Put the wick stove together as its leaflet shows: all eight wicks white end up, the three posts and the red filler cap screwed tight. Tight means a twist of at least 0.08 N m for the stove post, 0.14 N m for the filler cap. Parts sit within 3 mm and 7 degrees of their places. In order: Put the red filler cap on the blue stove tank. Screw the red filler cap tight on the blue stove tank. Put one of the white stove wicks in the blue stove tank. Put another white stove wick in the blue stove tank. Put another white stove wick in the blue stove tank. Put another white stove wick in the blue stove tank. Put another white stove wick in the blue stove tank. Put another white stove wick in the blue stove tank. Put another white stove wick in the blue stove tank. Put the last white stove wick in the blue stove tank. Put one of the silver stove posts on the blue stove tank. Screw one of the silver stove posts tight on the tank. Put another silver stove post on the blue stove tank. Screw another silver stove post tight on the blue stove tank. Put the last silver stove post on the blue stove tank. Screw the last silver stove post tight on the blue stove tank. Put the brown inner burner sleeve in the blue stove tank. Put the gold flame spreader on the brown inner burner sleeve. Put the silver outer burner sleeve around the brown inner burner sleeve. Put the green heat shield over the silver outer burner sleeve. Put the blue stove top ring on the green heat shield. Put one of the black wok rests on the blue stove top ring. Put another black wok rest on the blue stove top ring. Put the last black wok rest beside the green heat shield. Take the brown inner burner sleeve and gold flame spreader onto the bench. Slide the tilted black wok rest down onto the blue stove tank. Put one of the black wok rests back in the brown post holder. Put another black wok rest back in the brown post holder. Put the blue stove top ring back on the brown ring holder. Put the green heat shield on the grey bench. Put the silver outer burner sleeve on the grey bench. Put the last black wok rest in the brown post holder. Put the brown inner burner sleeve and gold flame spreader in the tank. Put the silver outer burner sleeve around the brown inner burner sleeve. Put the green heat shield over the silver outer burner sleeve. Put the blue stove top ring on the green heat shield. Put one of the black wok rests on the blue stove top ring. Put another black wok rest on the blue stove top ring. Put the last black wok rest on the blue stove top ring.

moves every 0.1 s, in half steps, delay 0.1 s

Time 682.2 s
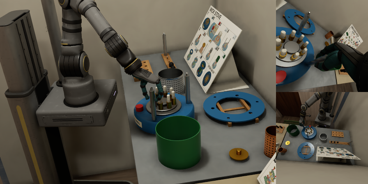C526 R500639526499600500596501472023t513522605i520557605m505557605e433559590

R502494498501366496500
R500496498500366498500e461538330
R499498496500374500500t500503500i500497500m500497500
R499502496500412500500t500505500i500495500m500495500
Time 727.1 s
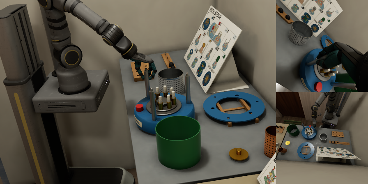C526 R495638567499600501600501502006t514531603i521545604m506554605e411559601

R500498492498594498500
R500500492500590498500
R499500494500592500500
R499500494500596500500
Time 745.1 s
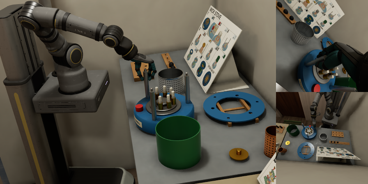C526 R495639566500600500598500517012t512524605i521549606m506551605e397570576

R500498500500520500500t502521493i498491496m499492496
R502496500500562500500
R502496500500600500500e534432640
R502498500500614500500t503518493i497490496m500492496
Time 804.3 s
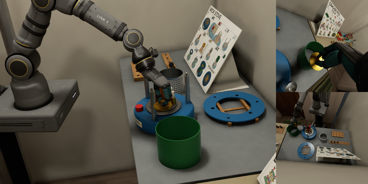C526 R508631506500600500563499422008t513529605i520549605m505550605e422548545

R501444557500484500500
R503462563500482502500
R503482577500476502500
R505492593502472502500t499513495i499495498
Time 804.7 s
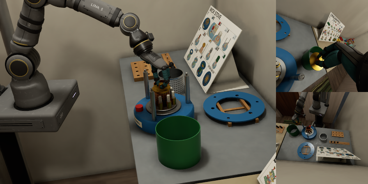C526 R508620516500600499570499429008t513529605i520549605m505550605e416545547

R505500605502468500500
R504506609502468500500
R504514601500472500500
R503518585500476500500
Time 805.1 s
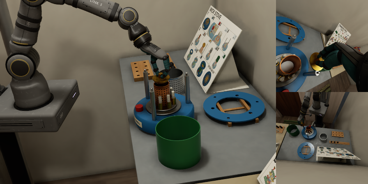C526 R509620534500600500582500442008t513528604i520549604m505550605e413544549

R502522559500484500500
R501520535502490500500
R501516514
R501510506502496500500
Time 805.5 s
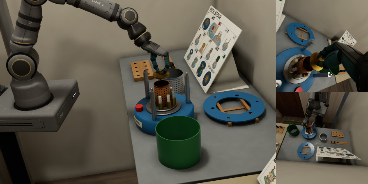C526 R509624546500600500588500452008t512528604i520549604m505550605e414544552

R500504502500498500500
R500502500
hold
hold
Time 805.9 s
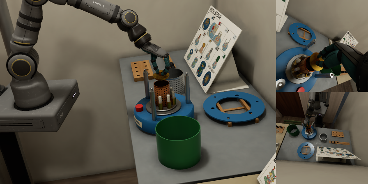C526 R509625547500600500589500454008t512528604i520549604m505550605e414544552

hold
R500504498
R500510500
R498516500
R498518500
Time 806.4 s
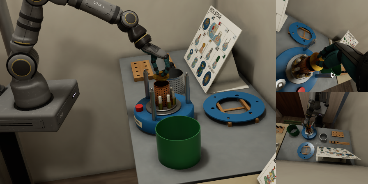C526 R509626547500600500589500453008t512528604i520549604m505550605e415544552

R498520500
R500520500
R500520500t501513496i499496499
R500516500
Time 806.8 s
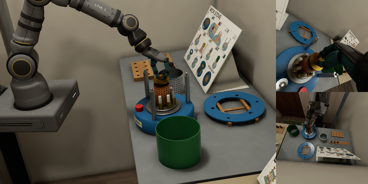C526 R509630547500600500589500454008t512528604i520549604m505550605e416545553

R500514500
R500510498
hold
R500502498
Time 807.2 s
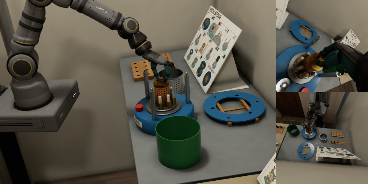C526 R509632547500600500589500454008t513528604i520549605m505550605e417546553

hold
hold
Rt500507498i499498499m500495497
R502496498t499500500i500499500m500499500
Rt500499500i500501500m500501500
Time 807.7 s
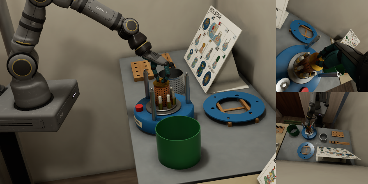C526 R509633547500600500589500454009t513528605i520549605m505550605e417546553

Rt500499500i500502500m500502500
Rt500499500i500503500m500502500
Rt500498500i500503500m500503500
R500500500t500495500i500505500m500505500
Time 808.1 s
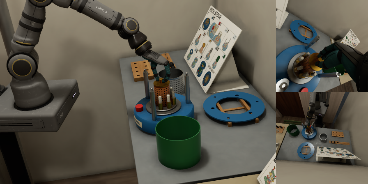C526 R509632547500600500589500454013t513526605i520552605m505552605e417546553

Ri500505500
Rt500497500
hold
hold
R500480498t500501500
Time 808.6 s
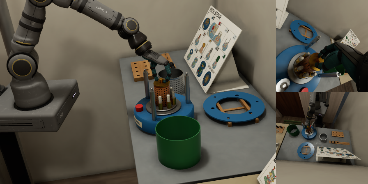C526 R509632547500600500589500454022t512521605i520557605m505557605e417546553

R500464500
R500456510500498498500
R499466525497498495500
R497480547496496491500
